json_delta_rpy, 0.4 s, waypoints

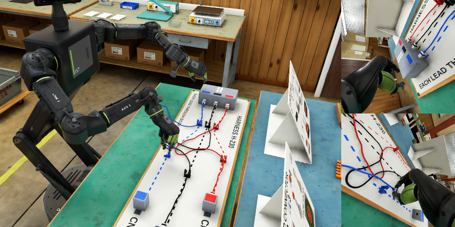R 569 -173 74, 0 -32 -95, 100 0 0, 3, tips 18 34 124, 18 58 126, 7 45 63, -10 43 56, -22 42 51. L 563 334 126, 4 52 -85, -100 0 -5, 19, tips 15 -23 125, 15 -71 125, 6 -43 74, -10 -40 66, -22 -39 60. Base. Camera 880 -1072 884, -26 79 -56, 94 33 2

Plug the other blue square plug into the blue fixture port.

{"right": {"position": {"x": -6.3, "y": -6.7, "z": -2.5}, "rotation": {"roll": -0.1, "pitch": 0.0, "yaw": -0.1}, "grip": 0.00, "thumb": {"thumb_x": 2.5, "thumb_y": 17.8, "thumb_z": -6.7}, "index": {"index_x": 1.7, "index_y": -18.6, "index_z": -7.4}, "middle": {"middle_x": 0.0, "middle_y": -0.7, "middle_z": -0.2}, "ring": {"ring_x": -0.2, "ring_y": 0.2, "ring_z": -0.3}, "little": {"little_x": 0.4, "little_y": 0.0, "little_z": -0.1}}, "left": {"position": {"x": 0.1, "y": 0.6, "z": -0.3}, "rotation": {"roll": -0.1, "pitch": 0.0, "yaw": 0.0}, "thumb": {"thumb_x": 0.7, "thumb_y": 0.2, "thumb_z": -0.5}, "index": {"index_x": -0.2, "index_y": 0.5, "index_z": 0.0}, "middle": {"middle_x": -0.2, "middle_y": 0.5, "middle_z": -0.1}, "ring": {"ring_x": 0.0, "ring_y": 0.0, "ring_z": -0.1}, "little": {"little_x": 0.1, "little_y": 0.1, "little_z": 0.0}}, "base": {"forward": -0.1, "left": 0.0, "turn_left": 0.0}}
